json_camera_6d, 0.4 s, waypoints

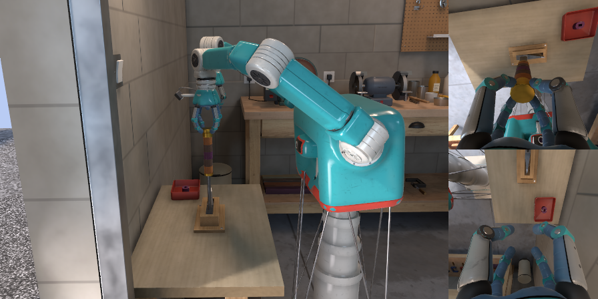R -39 -162 1465, 2 96 28, -72 -18 67, 44, tips 0 -28 123, 29 0 123, 0 29 123, -28 0 123. L -53 -66 1253, 2 96 26, -62 -20 76, 33, tips 0 23 122, 24 0 122, 0 -24 122, -22 0 122. Base. Camera 604, -2 -96 -27
{"right": {"position": [-0.039, -0.162, 1.465], "rotation": [-0.696, 0.213, -0.685, -0.717, -0.178, 0.674], "gripper": 0.044, "thumb": [0.000, -0.028, 0.123], "index": [0.029, 0.000, 0.123], "middle": [0.000, 0.029, 0.123], "ring": [-0.028, 0.000, 0.123]}, "left": {"position": [-0.053, -0.066, 1.253], "rotation": [-0.782, 0.180, -0.597, -0.623, -0.196, 0.757], "gripper": 0.033, "thumb": [0.000, 0.023, 0.122], "index": [0.024, 0.000, 0.122], "middle": [0.000, -0.024, 0.122], "ring": [-0.022, 0.000, 0.122]}, "base": [0.000, 0.000, 0.000]}

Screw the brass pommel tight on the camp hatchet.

{"right": {"position": [-0.039, -0.162, 1.465], "rotation": [-0.696, 0.213, -0.685, -0.717, -0.177, 0.674], "gripper": 0.044, "thumb": [0.000, -0.028, 0.123], "index": [0.029, 0.000, 0.123], "middle": [0.000, 0.029, 0.123], "ring": [-0.028, 0.000, 0.123]}, "left": {"position": [-0.053, -0.065, 1.253], "rotation": [-0.970, 0.083, -0.230, -0.244, -0.259, 0.935], "gripper": 0.018, "thumb": [0.000, 0.007, 0.114], "index": [-0.002, 0.000, 0.109], "middle": [0.000, 0.002, 0.108], "ring": [0.003, 0.000, 0.108]}, "base": [0.000, 0.000, 0.000]}
